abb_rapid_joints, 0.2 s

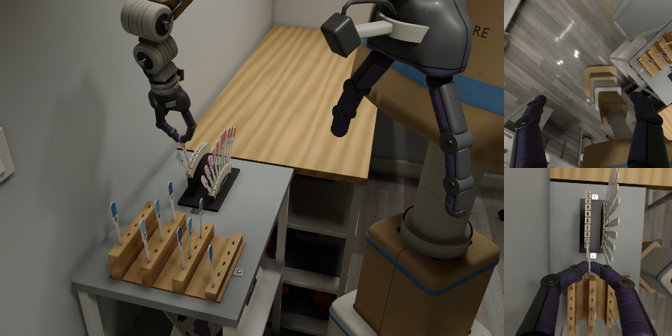R joints 87 54 -121 81 -72 1 -16, 310 -504 203, -22 -16 -96, -69 72 4, 0, tips 0 -5 145, 0 8 146. L joints 135 18 -108 96 -83 41 -106, 369 178 536, 0 0 -100, 0 -100 0, 126, tips 0 75 146, 0 -74 147. Torso joints 723. Base. Camera 672 441 770, -43 -72 -54, -87 50 2
T_ROB_R: MoveAbsJ [87.0,54.0,-120.7,80.8,-72.4,1.0,-16.5], vmax, fine, tool0;
T_ROB_R: g_MoveTo 0.0;
T_ROB_R: Set_thumb [0.0,-5.0,145.5];
T_ROB_R: Set_index [0.0,7.7,146.3];
T_ROB_L: MoveAbsJ [134.6,18.2,-108.0,96.5,-83.4,41.3,-106.1], vmax, fine, tool0;
T_ROB_L: g_MoveTo 126.1;
T_ROB_L: Set_thumb [0.0,74.6,146.0];
T_ROB_L: Set_index [0.0,-74.0,146.6];
Set_torso [722.7];
Set_base [0.0,0.0,0.0];

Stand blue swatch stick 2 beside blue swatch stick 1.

T_ROB_R: MoveAbsJ [86.5,54.1,-120.7,80.8,-71.9,0.8,-16.5], vmax, fine, tool0;
T_ROB_R: Set_thumb [0.0,10.0,137.2];
T_ROB_R: Set_index [0.0,-16.1,133.5];
Set_base [0.1,-0.1,0.0];
